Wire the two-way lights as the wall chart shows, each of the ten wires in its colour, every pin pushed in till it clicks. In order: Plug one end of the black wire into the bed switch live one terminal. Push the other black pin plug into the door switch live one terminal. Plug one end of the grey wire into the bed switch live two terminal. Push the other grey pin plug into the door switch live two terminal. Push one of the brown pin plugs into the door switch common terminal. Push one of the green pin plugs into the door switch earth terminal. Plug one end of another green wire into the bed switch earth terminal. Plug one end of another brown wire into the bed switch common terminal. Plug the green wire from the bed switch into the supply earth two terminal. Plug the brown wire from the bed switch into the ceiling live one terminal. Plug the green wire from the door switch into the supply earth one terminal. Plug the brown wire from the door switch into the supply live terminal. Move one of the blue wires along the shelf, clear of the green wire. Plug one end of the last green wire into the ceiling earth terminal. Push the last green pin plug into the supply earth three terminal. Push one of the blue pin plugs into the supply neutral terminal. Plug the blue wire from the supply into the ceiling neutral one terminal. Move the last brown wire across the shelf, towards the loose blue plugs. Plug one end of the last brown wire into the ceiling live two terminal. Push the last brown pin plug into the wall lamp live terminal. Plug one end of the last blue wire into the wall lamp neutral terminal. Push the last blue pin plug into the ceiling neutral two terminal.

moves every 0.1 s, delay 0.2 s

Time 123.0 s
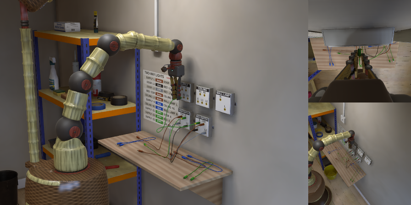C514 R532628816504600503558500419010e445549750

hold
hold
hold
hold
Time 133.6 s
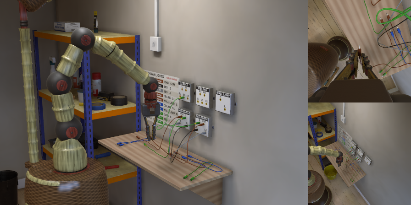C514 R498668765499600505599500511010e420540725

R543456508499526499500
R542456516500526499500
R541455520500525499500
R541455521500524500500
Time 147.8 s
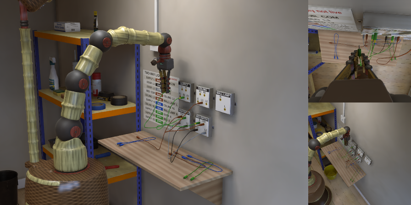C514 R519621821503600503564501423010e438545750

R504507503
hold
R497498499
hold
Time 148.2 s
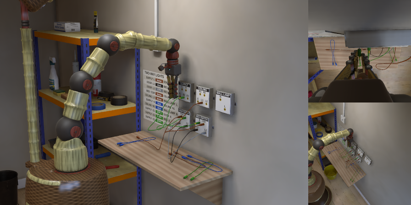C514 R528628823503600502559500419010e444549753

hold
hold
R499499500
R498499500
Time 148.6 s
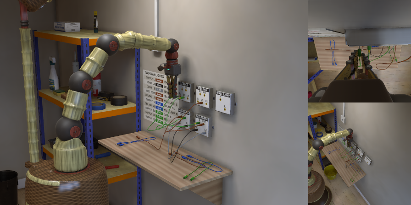C514 R527628823504600503559500419010e444549753

hold
hold
hold
hold
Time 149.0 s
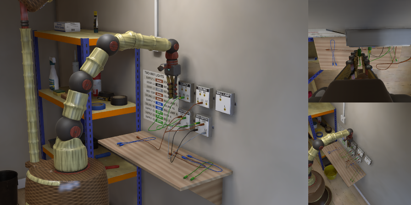C514 R527628823504600503559500419010e444549753

R499498499
hold
hold
hold
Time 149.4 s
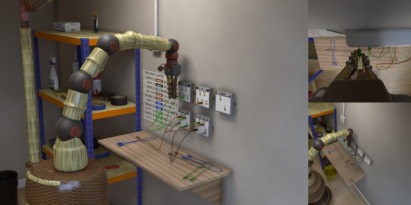C514 R527628823504600503559500419010e444549753

hold
hold
hold
R501498500
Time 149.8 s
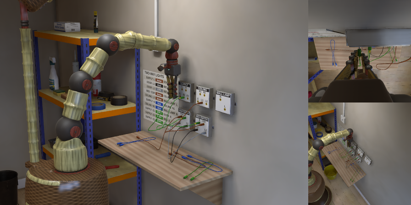C514 R527628823504600503559500419010e444549753

R503499501500501500500
R504499502
R503499502
R502498501
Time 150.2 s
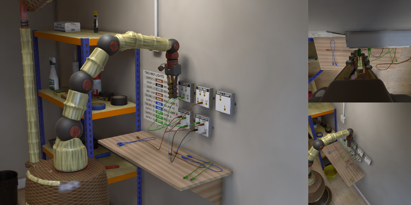C514 R528628823504600503559500419010e445550754

R502498501
R502497502
R503497503
R504497503
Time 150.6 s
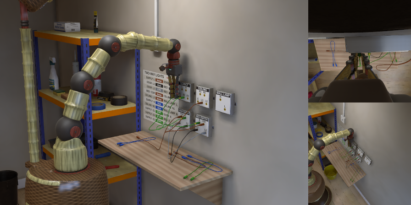C514 R529628824503600502559500419010e446551755

R505497504
R505497503
R505497504
R507498505
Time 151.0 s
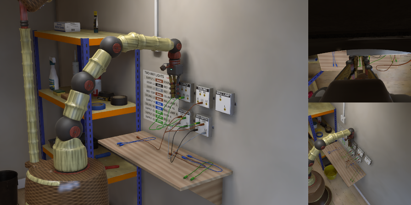C514 R530628825503600502559500419010e448552756

R508498505
R509498506
R509498506
hold
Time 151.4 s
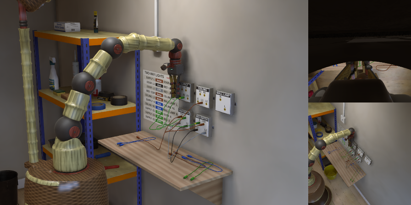C514 R531628825502600501558500419010e450554758

hold
R502498501
R499498499
R498498498
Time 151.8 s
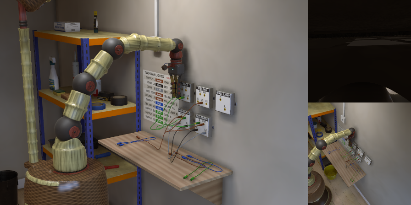C514 R532628826502600501559500419010e451554759

hold
hold
hold
R498498499500500499511
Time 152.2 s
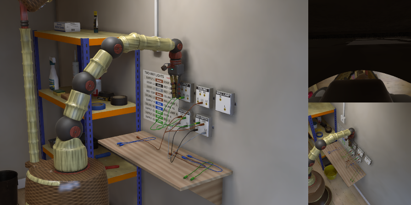C514 R532628826503600502559500419010e449553757

hold
hold
hold
hold
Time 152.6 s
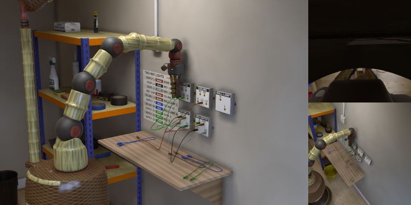C514 R532628826504600502559500419010e448552757

hold
R499498499
hold
R499498499
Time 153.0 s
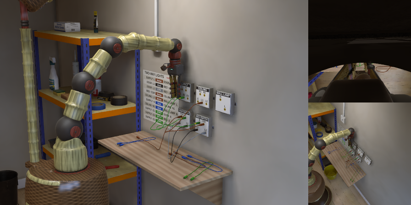C514 R531628826504600502559500419022e448552756

R495494496
R489489492500499500500
R479481486500495500500
R470477483500490500509
R465481493500486500500
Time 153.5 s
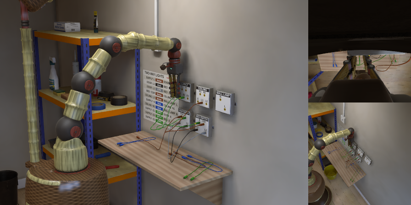C514 R530626825504600502559500419022e446550755

R463491510500483501500
R464502530499481501500
R465510543499480501500
R466518547499479500500
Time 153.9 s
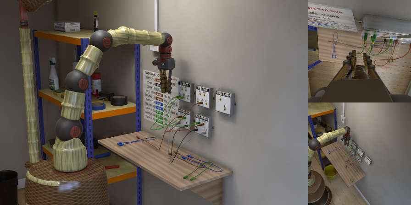C514 R516620822503600504573500432026e436544749

R466524544500479500500
R468532539500479501500
R472540534501479501500
R476547532501479501500
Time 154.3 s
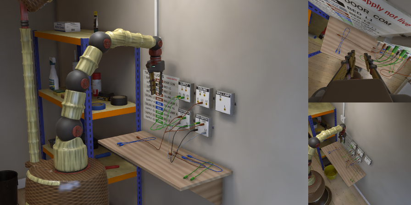C514 R502627841502600502590499457031e434547757

R477549530501479500500
R478550529500479500500
R478549529500479500500
R478549529501479500500
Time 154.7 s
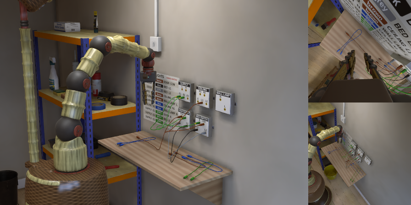C514 R491647856501600503599500487031e433553768

R479549528501480500500
R480550526501480500500
R482550524501480500500
R487547517501481500500
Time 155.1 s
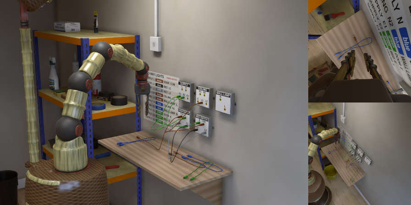C514 R481668869500600502598500518031e434562780

R493544509500483500500
R498533503501488500500
R500521500501493500500
R500508498501496500500
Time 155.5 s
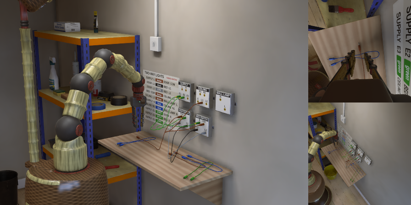C514 R475689877499600501590500544031e435572790

R500502498
hold
hold
hold
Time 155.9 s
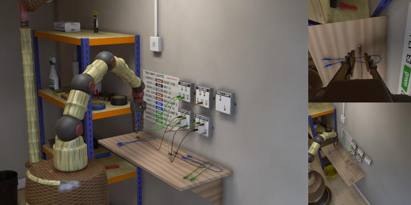C514 R474695877499600502586500551031e435574792

hold
R500498498
R501497497
hold
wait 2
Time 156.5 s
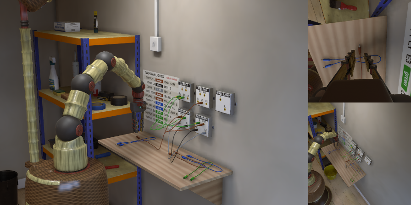C514 R475695877499600502586500551031e436574791

R500506498500500500488
R501514497
R501522496
R502524497
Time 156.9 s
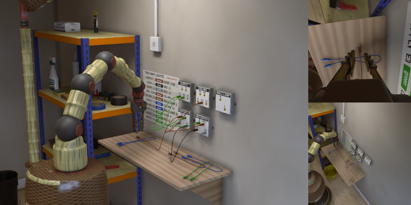C514 R475696877499600502586500551031e436575792

R501520497
R500512497
R500504498
hold
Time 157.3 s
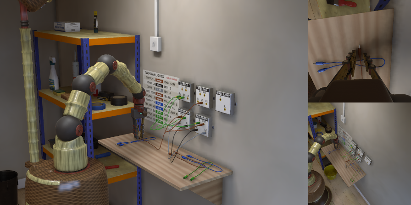C514 R475706876499600502586500551022e437579794

hold
R500500498500499500482
hold
hold
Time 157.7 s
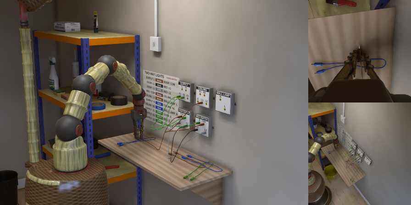C514 R475707876499600502586500551018e437580794

hold
R501500499
hold
hold
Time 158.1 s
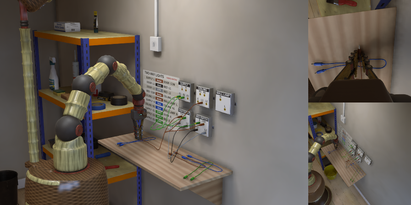C514 R475707876499600502586500551012e437580795

hold
hold
hold
R501492498
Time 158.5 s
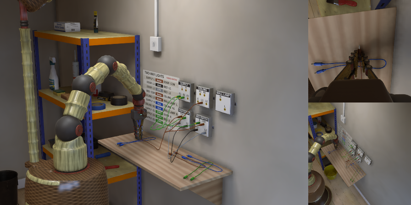C514 R475707876499600502586500552011e438580795

R502481496501501500500
R503465495501505500500
R504452492500510500500
R508443487500516500500
R512439482500520501500
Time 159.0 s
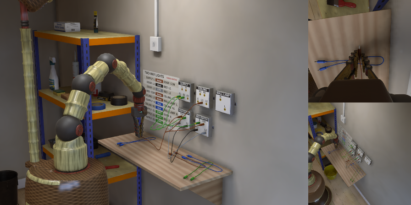C514 R476701875499600503587500549011e437576791

R515437480500521501500
R515437480500522501500
R515438479499522501500
R516438477499522500500
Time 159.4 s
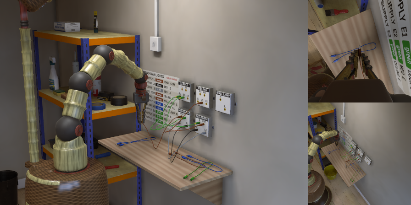C514 R480676869500600504597500524011e435564781

R520441473500523500500
R524445469500523500500
R528451463500523500500
R531456460500522500500
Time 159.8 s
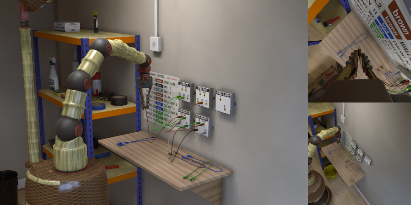C514 R487651860501600504600500492011e433554770

R533459457500522500500
R534461455499522500500
R534463455499522500500
R534463455500522500500
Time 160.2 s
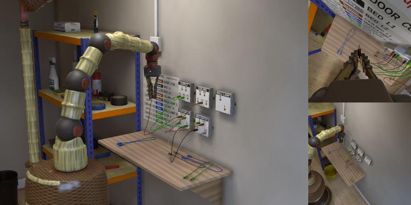C514 R500632844502600504592500460011e434548759

R533463456500522500500
R532467458500521500500
R534483470499517500500
R534502484499513500500
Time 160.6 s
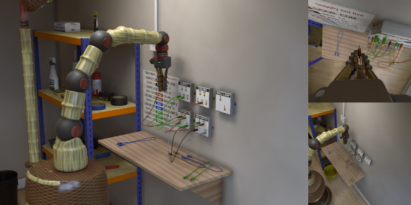C514 R515616826502600504574501433011e436545750

R526514498499507499500
R515514504
R504507503500500499500
hold
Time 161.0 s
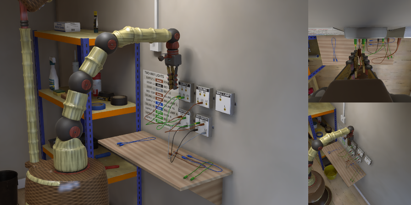C514 R528615818503600503559501420011e443547751

hold
hold
hold
hold
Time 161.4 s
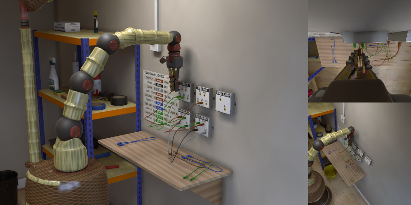C514 R530617818503600503559500420011e444548751

R498499501
R497499501
hold
hold
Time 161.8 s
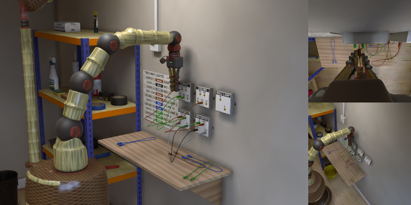C514 R530617819503600502559500420011e444548751

hold
R502498501500501500500
R504498502
R504499502500501500500
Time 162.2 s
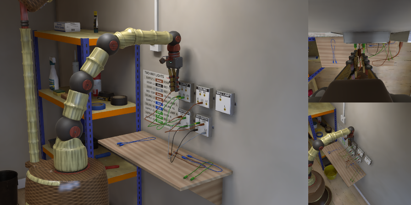C514 R529617819503600503559500420011e444548751

R503499502
R502498502
R501497501
R502497501
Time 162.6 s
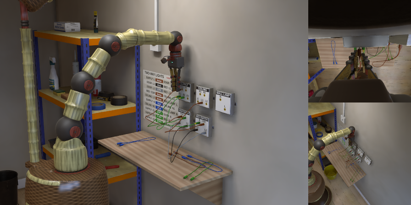C514 R532617821503600502558500419011e446550753

R503497502
R504497503
R504497503
R504498502
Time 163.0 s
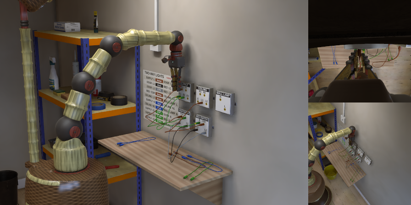C514 R533617821503600502558500419011e448551754

R505498503
R506498504
R506498504
R506498504
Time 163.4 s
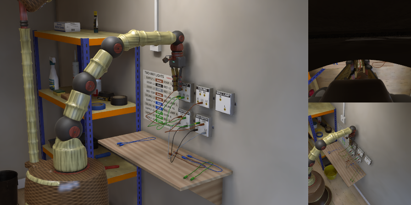C514 R534617822502600502558500419011e449552755

R507498504
hold
R506498504
R503498502
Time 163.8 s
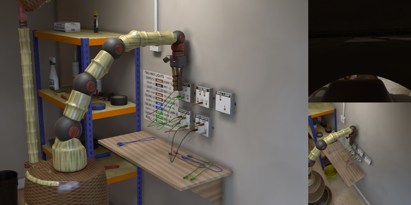C514 R534617822501600501558500419011e451554757

R499499499
hold
hold
R499498499501500499511
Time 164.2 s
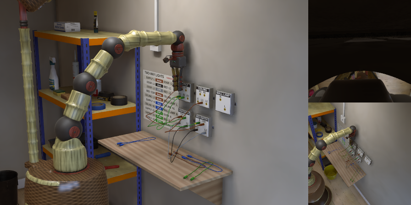C514 R534617822503600502558500419011e450553756

hold
hold
hold
hold
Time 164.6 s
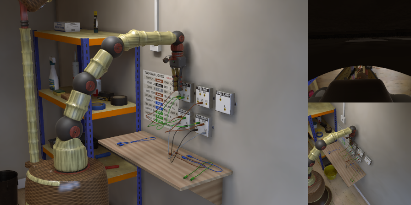C514 R534617822503600502558500419011e449552755

hold
R497497498
R494494496
R489489492500499500500
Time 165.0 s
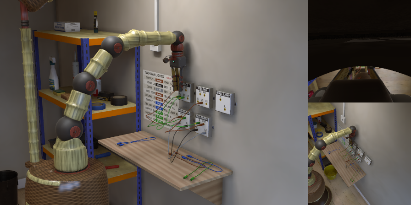C514 R534617822503600503558500419022e449551755

R479481485500494500500
R473477478500488500503
R481481470499483500500
R497490464499481500500
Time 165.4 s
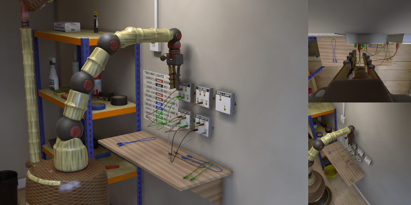C514 R529612818503600503563500422022e444548751

R517501460499479501500
R531508456499478501500
R536511452499478501500
R536510450499477500500
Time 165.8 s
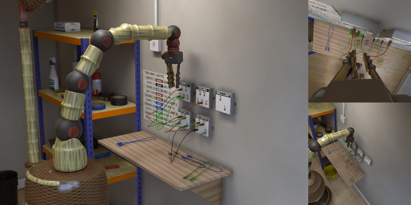C514 R530610803502600503583500444025e439543743

R534509450498477500500
R533508451498477499500
R534509452499477499500
R534510452499477499500
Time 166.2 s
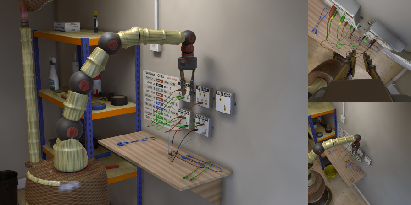C514 R546615782500600503597501474025e448546738

R534513453498477499500
R534515454498477499500
R532520455499477499500
R531526457499477499500
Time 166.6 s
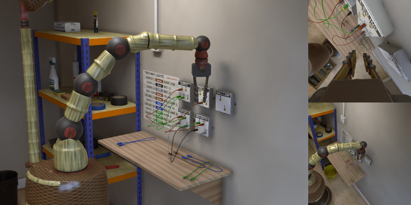C514 R561620762499600503600500508025e458551733

R528533461499477499500
R524539466498476499500
R518546474498475499500
R511552483499475498500
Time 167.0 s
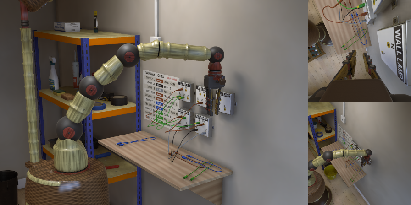C514 R575633744498600502591501541025e470558728

R504557492499476498500
R500559498499477499500
R499560501499478499500
R499562502500480499500
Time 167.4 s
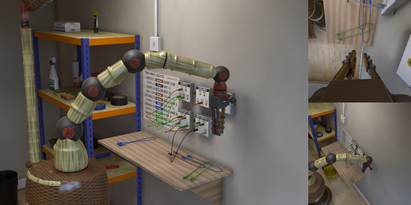C514 R580656737499600501571500571025e476565725

R499562502500487499500
R498562503500495499500
R497553514
R496541524500500499500
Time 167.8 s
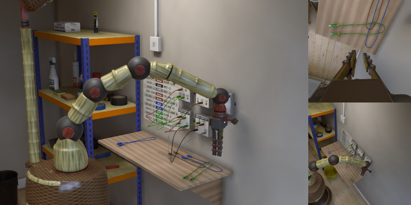C514 R580683738499600500552500586025e482573726

R496524526
R496511519
R497502509
R498499502
